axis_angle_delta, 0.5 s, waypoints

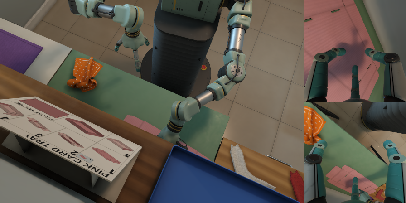R 416 -177 212, 0 0 -100, 0 100 0, 142, tips 0 -82 147, 71 41 147, -71 41 147. L 795 56 77, 69 -16 -71, 69 -16 71, 55, tips 0 36 146, 31 -18 147, -31 -18 147. Base. Camera 1020 54 1191, -38 -8 -92, -28 96 3

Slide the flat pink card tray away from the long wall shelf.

right position: 0.0 0.0 0.0
left position: 1.6 -1.2 -3.4; gripper: 5.6; thumb: 0.0 0.0 0.0; index: 0.0 0.0 0.0; middle: 0.0 0.0 0.0
base: 0.0 0.0 0.0
